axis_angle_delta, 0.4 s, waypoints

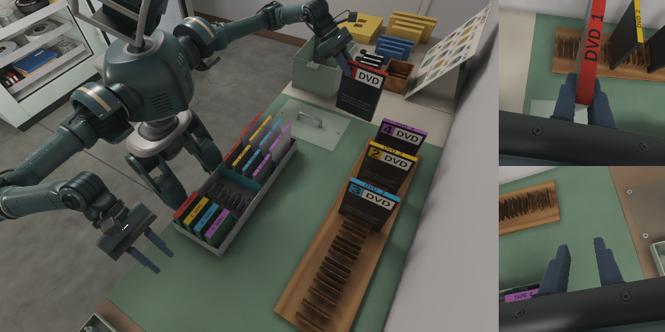R 483 -419 294, 71 0 -71, 0 -100 0, 30. L 564 359 315, 71 -7 -70, -10 -99 -1, 14. Base. Camera 795 -466 892, -39 47 -79, 82 57 -7

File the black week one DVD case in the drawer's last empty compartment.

right position: 0.0 0.0 0.0
left position: -5.2 -9.3 0.1; rotation: 0.05 0.07 -1.00 17.5; gripper: 0.0
base: 0.0 0.0 0.0
